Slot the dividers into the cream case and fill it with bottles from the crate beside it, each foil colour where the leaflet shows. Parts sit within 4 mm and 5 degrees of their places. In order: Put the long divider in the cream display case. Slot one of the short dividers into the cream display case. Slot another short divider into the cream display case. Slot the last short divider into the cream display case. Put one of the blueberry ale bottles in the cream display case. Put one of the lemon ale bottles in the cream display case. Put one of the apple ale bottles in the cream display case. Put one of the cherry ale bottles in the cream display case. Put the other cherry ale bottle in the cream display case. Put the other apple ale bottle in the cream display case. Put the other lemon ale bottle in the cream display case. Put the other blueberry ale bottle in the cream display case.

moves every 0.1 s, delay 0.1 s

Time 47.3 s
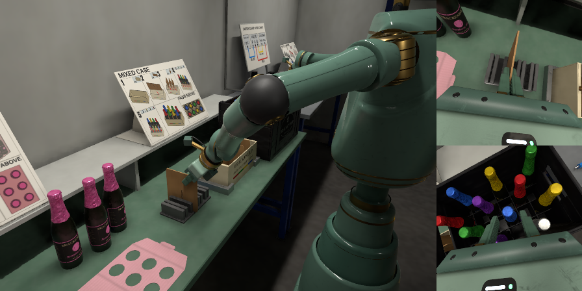C524 R572587600456578544571500571046e667547591 L476624451444576532549499587003e524537381

L500471500
L500463500
L501455500e504474487
L501451501
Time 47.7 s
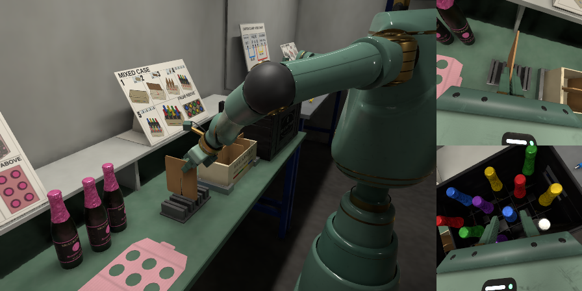C524 R572587600456578544571500571046e667547591 L476611451443576532549499587003e525530377

L504451507
L509455514
L517466525
L524479536
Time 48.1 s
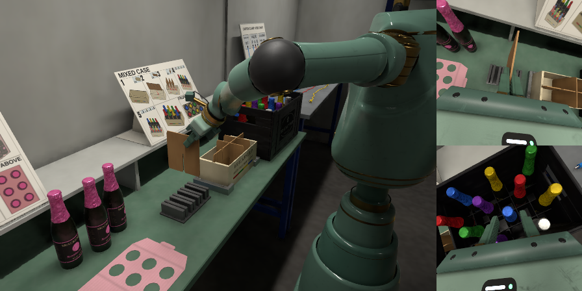C524 R572587600456578544571500571046e667547591 L479591456443576533549499587003e527521373

L527490542e483492536
L529497543
L529500542
L529499542
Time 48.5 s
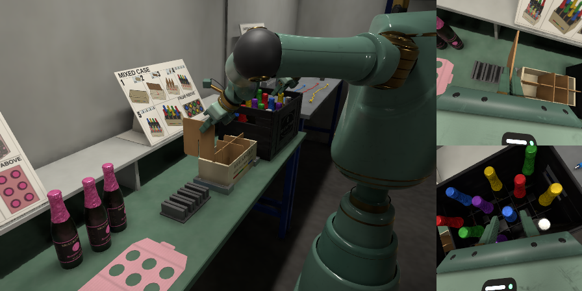C524 R572587600456578544571500571046e667548591 L491587473444576532549500587003e521517387

L530500542
L529500542
L527502539
L523503533
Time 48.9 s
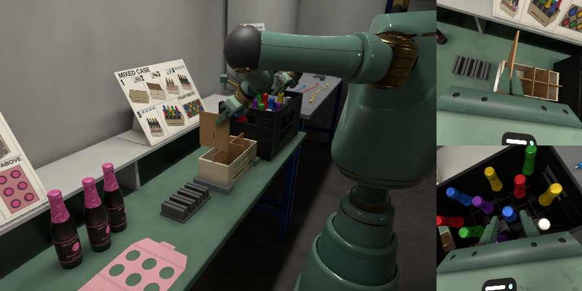C524 R572587600456578544571500571046e667547591 L502587490443576532549500587003e516517408

L516504522
L510505513
L505504506
hold
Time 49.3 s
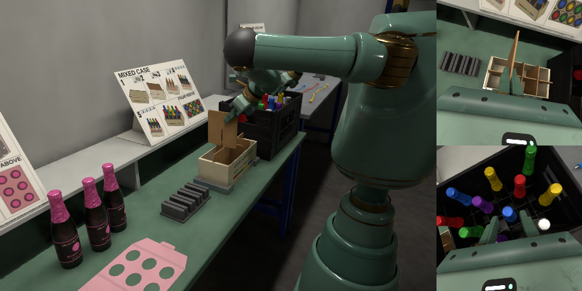C524 R572587600456578544571500571046e667547591 L510589501444576532549500587003e516519421

hold
hold
L500505500500500500504
L500510500
L500513500
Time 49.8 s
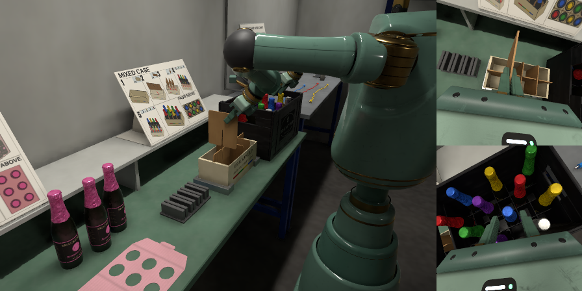C524 R572587600456578544571500571046e667547591 L510590501444576532549499587003e516520422

L500516499
L500523499
L500529500
L501534500
